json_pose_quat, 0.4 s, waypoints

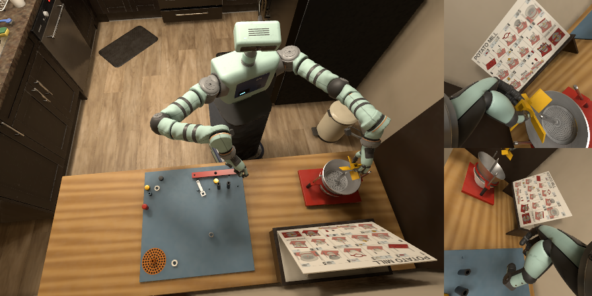R 508 -295 286, 3 -14 -99, 91 42 -3, 28, tips 13 12 90, 13 67 92, 5 36 62. L 700 155 301, -1 0 -100, -93 36 1, 17, tips 13 -24 104, 18 -53 106, 3 -54 105. Base. Camera 784 -475 1207, -39 17 -90, 42 91 -1
{"right": {"position": [0.508, -0.295, 0.286], "rotation": [0.049, 0.536, 0.841, -0.051], "gripper": 0.028, "thumb": [0.013, 0.012, 0.090], "index": [0.013, 0.067, 0.092], "middle": [0.005, 0.036, 0.062]}, "left": {"position": [0.700, 0.155, 0.301], "rotation": [0.002, 0.567, -0.824, -0.003], "gripper": 0.017, "thumb": [0.013, -0.024, 0.104], "index": [0.018, -0.053, 0.106], "middle": [0.003, -0.054, 0.105]}, "base": [0.000, 0.000, 0.000]}

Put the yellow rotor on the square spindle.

{"right": {"thumb": [0.012, 0.011, 0.090], "middle": [0.005, 0.037, 0.062]}, "left": {"position": [0.703, 0.156, 0.248], "rotation": [-0.001, 0.563, -0.826, 0.000], "gripper": 0.003, "thumb": [0.014, -0.034, 0.101], "index": [0.017, -0.045, 0.103], "middle": [0.003, -0.049, 0.103]}}
